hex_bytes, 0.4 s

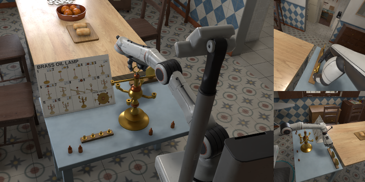R 56 1096 1640, -12 95 29, 93 0 37, 29, tips 21 31 176, 21 102 178, 9 62 92, -14 58 82, -31 59 74. Camera 1975, 3 62 79, 100 -5 0

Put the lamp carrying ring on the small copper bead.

8067FD7F1800800800E5C80080080080080080080080D7EB7FE8137F97FD7FC7F3
